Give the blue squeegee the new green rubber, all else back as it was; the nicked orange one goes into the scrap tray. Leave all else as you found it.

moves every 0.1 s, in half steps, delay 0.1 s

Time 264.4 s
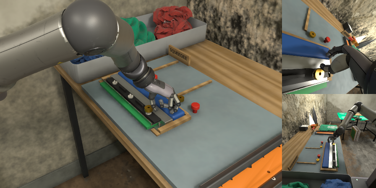C534 R513624419500600500600500494031t514522603i520565605m505566605r491534555e478536360

R469498495499500499500t495495500
R469498506t498492501
R473498516t501490501
R478500523500502500500t503489502
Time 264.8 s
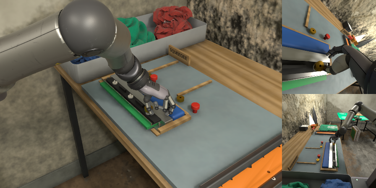C534 R509625417500600500600500494032t506521603i520565605m505566605r491534555e477535358

R489500529t506490501
R501498531t509492501
R515498528t511496501
R523498519t512501501
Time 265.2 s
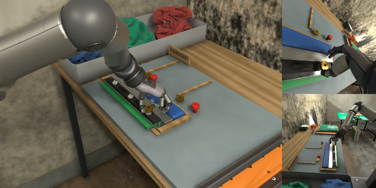C534 R507625421500600500600500493047t506506604i520565605m505566605r491534555e478535362

R524498509t510505501
R520498502t506509501
R516498498t502511500e503508494
R511498497t499512500
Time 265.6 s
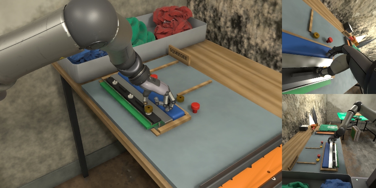C534 R510625423500600500600500493048t519505605i520565605m505566605r491534555e478535364

R511498494500502500500t497511499
R510498493t495509499
R510500487t493507499
R508500480t492504500
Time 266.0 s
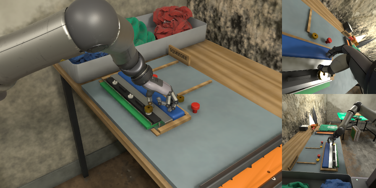C534 R512624422500600500600500492038t519515604i520565605m505566605r491534555e478536363

Rt492502500
R501500487t492499500
Rt492496500
Rt494494500
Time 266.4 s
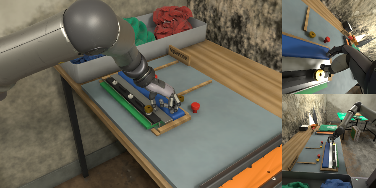C534 R513625420500600500600500492033t513520604i520565605m505566605r491534555e478536361

Rt495493501
Rt498492501
R493498496t499491501
R488498489t500491500
R481498485t500490500
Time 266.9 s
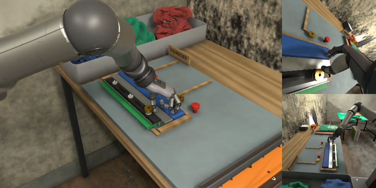C534 R514624419500600500600500492035t510518604i520565605m505566605r491534555e478536361

R474498484499502499500t501489500
R467500491t501488500
R465500502500502500500t502487500
R466500515
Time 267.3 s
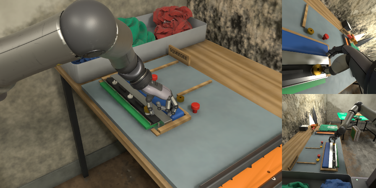C534 R510625416500600500600500491038t508515604i520565605m505566605r491534555e477536358

R475498523t505490500
R486498529t507495500
R499498530t507500501
R510500524500502500500t505503501
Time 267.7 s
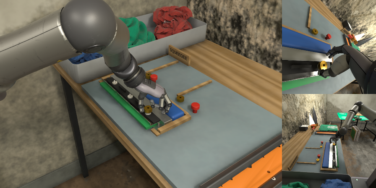C534 R507624420500600500600500491050t512503604i520565605m505566605r491534555e478535361

R520498517t503506501
R526498508t501507500
R527498498500502500500t499509500
R525500488t498510500
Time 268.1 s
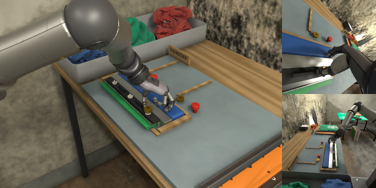C534 R510624422500600500600500490049t517504605i520565605m505566605r491534555e478535364

R519500480t496511500
R509500473t495509499
R498500470499502499500t492507499
R484500473t492503499e497504472
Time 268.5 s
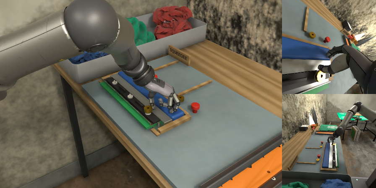C534 R513624420500600500599500489037t518516604i520565605m505566605r491534555e478536362

R474500481t492499500
R469500489t493496500
R466500501500500500500t495493501
R468500511t498491501
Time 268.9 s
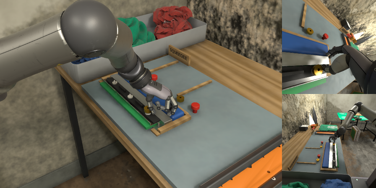C534 R510624417500600500599500488031t509522603i520565605m505566605r491534555e478536359

R474500522t501489501
R482500527500502500500t504488501
R495500531t508490501
R509498528t511493501
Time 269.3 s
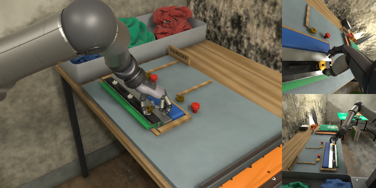C534 R507625419500600500599500488042t503511603i520565605m505566605r491534555e478536361

R520498522t513499501
R524498512t512504501
R521498504t509508501
R517498500t504510501
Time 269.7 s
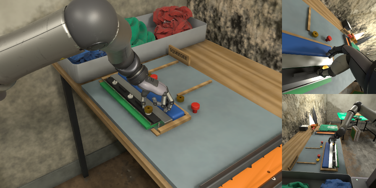C534 R509625422500600500599500487051t516502604i520565605m505566605r491534555e478536364

R510500496t500511500
R508498494t497510500
R508500494500502500500t496507500
R507498490t494505500
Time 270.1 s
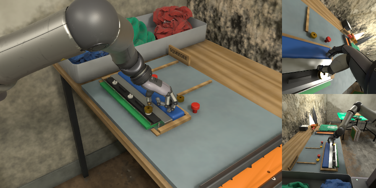C534 R512624422500600500599500487040t520513605i520565605m505566605r491534555e478536364

R505500483t493503500
R501498479t493500499
R494500475t493498499
R484500476t493496499
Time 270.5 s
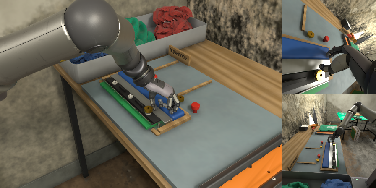C534 R513624419500600500599500486034t516519604i520565605m505566605r491534555e478536362

R476498482t493494500
R469498492500502500500t494492500
R466498504t496490501
R469500515t499489501
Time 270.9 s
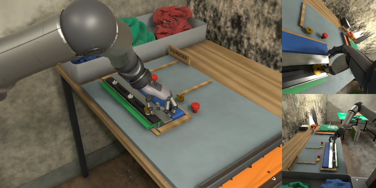C534 R510624416500600500599500485034t508519603i520565605m505566605r491534555e478536359

R475500523t502489501
R482498524t505492501
R491498519t508495501
Rt508499501
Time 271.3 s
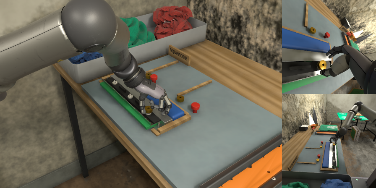C534 R507625419500600500599500485046t506507604i520565605m505566605r491534555e478535362

Rt507502500
Rt505504500
Rt504506500
Rt503507500
Rt502508500
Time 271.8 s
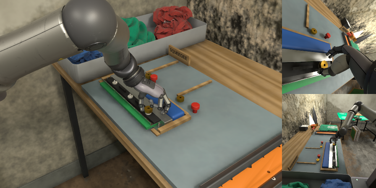C534 R506625420500600500599500485047t514506605i520565605m505566605r491534555e478535363

Rt502509500
Rt501510500
R496498502t501511499
R487494505t501511499
R482494505499480499500t499505500i500499501m500498500e497500483
R482494505500448500500t499512499i499494500m500494499r500500499
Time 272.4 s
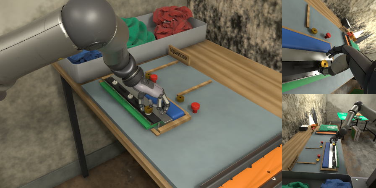C534 R505625420500600500599500485043t514510604i520565605m505566605r491534555e478535363

R483496503500416500500t500521496i499489498m500489497r500500497
R487498502500398500500t501527493i498486497m500487496
R493498502501390499500t500515496i499494498m500494498
R499498501501388499500t497494501i501506502m500506503r500500503
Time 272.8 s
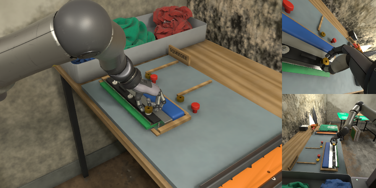C534 R503624420499600500598501522021t515523603i519556604m505556603r491534553e476535354

R501498501501406499500t498505499i501499500m500500501r500500502
R501498501501440499500t499517495i500492499m500493499r500500499
Rt502528489i499486496m500486495
Rm500489496
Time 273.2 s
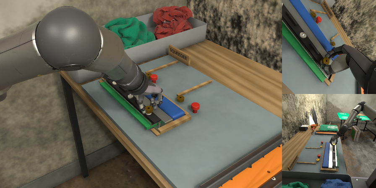C534 R502624420500600500573500569021t514523604i520556604m505556604r491534554e473535346

R501500501t502527489i498487496m500488496r500500498
Rr500500498
Rt501527489r500500498
Rr500500498
hold
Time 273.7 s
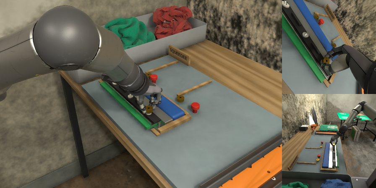C534 R502624420500600500570500571018t515524604i519555604m506555604r491534550e472535345

Rr500501498
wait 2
R501500501499520499500
R501500501499540499500m499488495r500501499
R501500501500562500500
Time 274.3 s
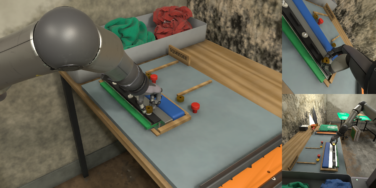C534 R502624420500600500573500568018t515524604i519555604m506555604r491535548e473535345

R501500501500576500500
R501500501500590500500
R500500500500600500500
R500500500500606500500
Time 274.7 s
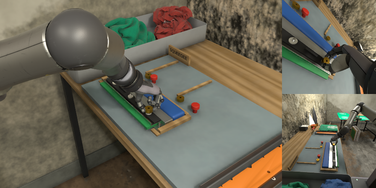C534 R502624420500600500595500532018t514524604i519554604m505555604r491536547e475537349

R500500500499608499500
R499500501499610499500
R499500501499610499500
R499500501499610499500
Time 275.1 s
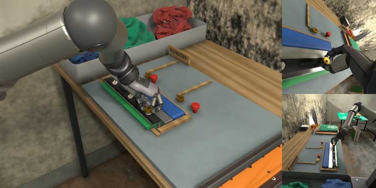C534 R503624421500600500596500474018t512524604i520554604m505555604r491536547e478536363

R497500500499608499500e510520571
R497500500499608499500t506528488
R497500500500604500500
R499498499500486500500t508527488m500487494e498496493
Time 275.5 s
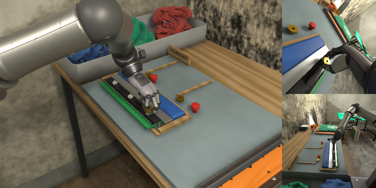C534 R503624421500600500564500423017t509525603i520554604m505555605r491536547e480538376

R497498500
Rt510528488
hold
hold
